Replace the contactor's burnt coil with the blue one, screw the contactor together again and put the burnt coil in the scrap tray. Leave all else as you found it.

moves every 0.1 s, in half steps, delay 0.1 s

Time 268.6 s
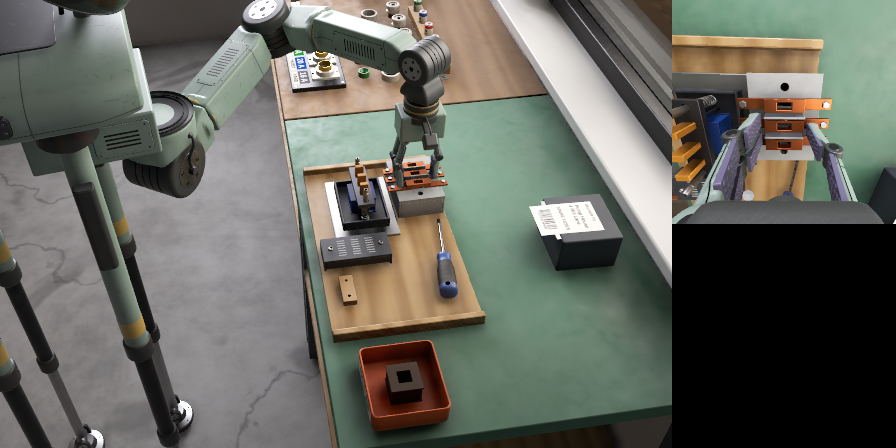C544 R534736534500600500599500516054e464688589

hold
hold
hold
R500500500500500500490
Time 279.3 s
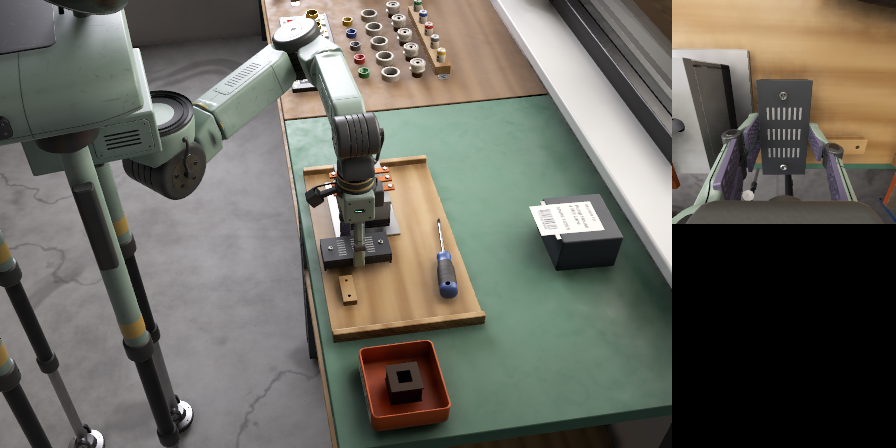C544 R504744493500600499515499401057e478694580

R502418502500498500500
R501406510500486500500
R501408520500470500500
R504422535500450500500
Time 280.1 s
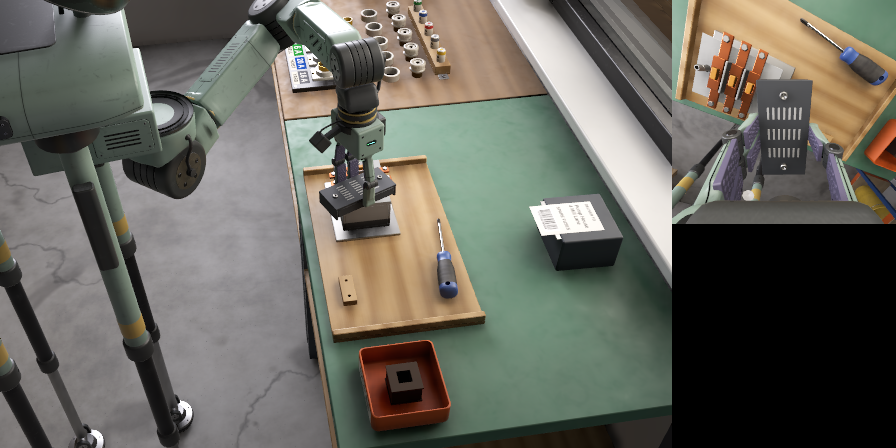C544 R505716504501600499564499423057e464677584

R507498557502420502500e437468520
R507504557502420502500e435468518
R505508555500424500500e451494520
R505516553500428498500e467516524
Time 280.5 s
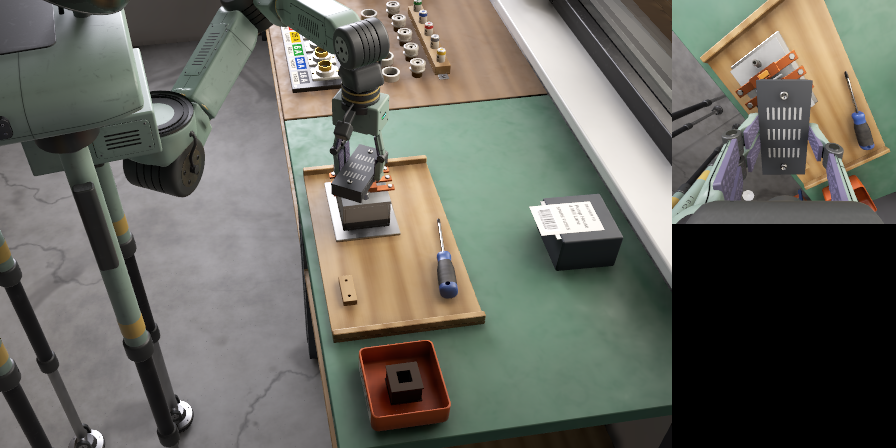C544 R506716515500600500593500464057e454672587

R504520545500438500500e471514519
R504522533502454500500
R501520520502470500500
R501512508
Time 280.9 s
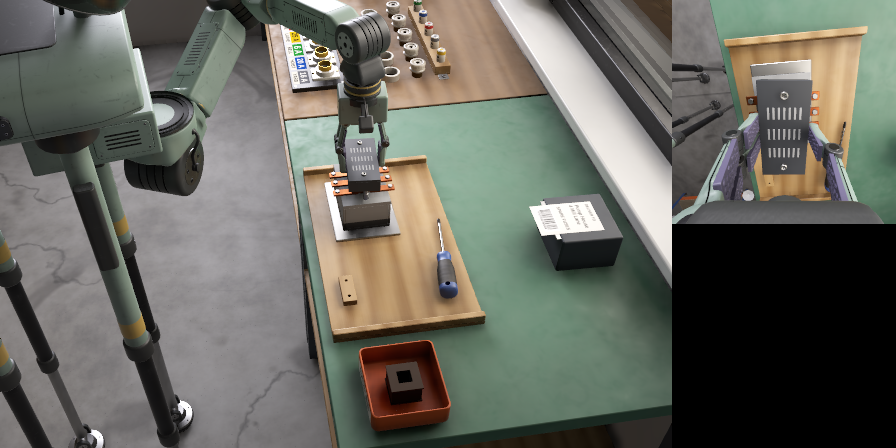C544 R507719524500600500600500509057e448674591

hold
hold
hold
R500500500498500500500
R498504498
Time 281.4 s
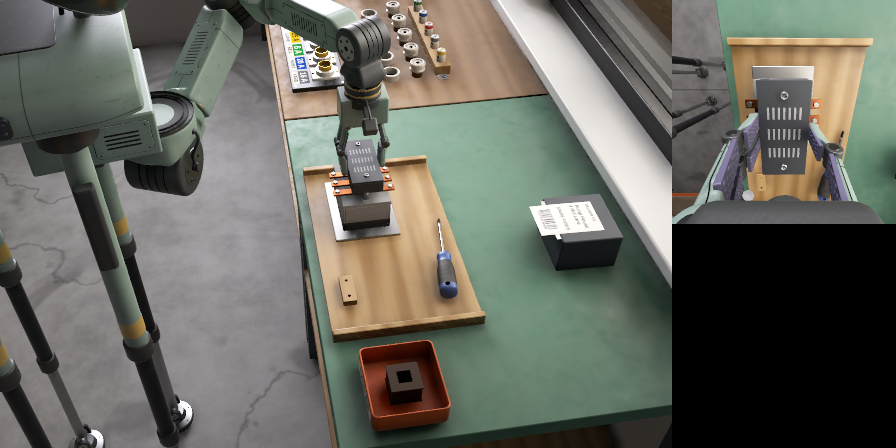C544 R507721525500600501599500514057e447674591

R498508498
R500510500
R500510500
R500512500
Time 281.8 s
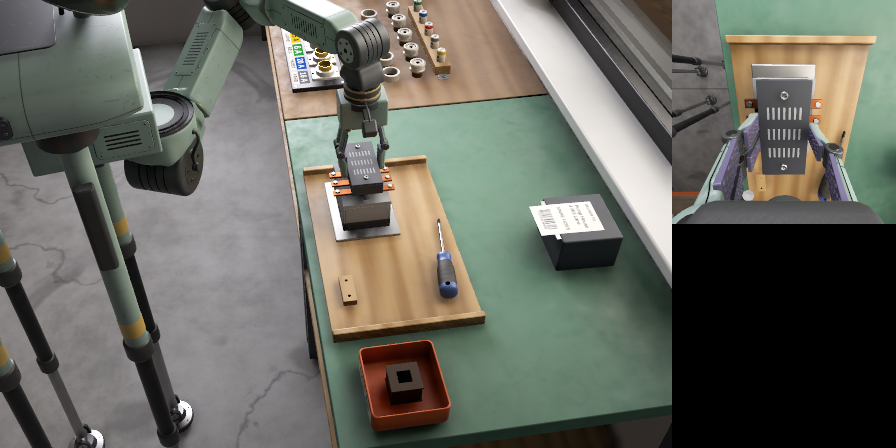C544 R507723525500600500599500514057e447675592

R500512500
R500512500
R500510500
R500510500
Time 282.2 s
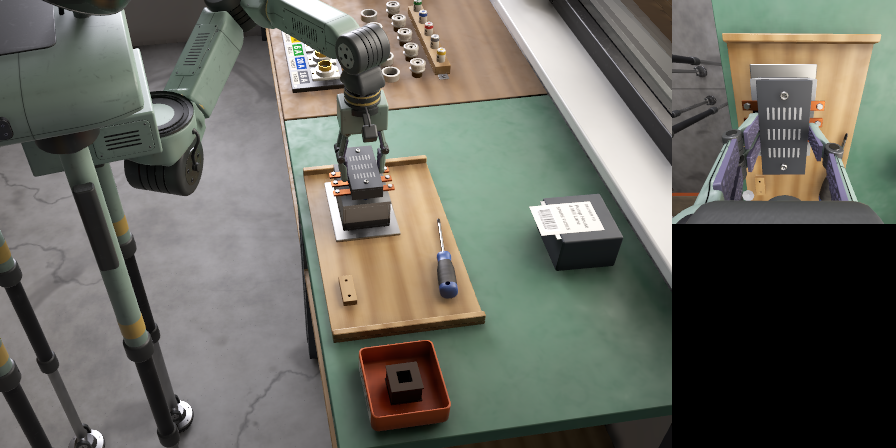C544 R507725525500600500599500514057e447676592

R500512500
R500512500
R500508500
hold
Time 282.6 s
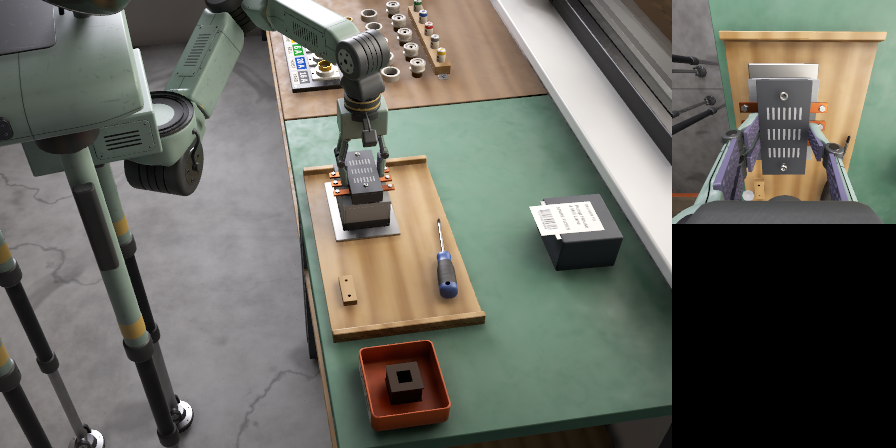C544 R507728525500600500599500514057e447677592

hold
R500502500498498500510
R500502500498498500508
hold
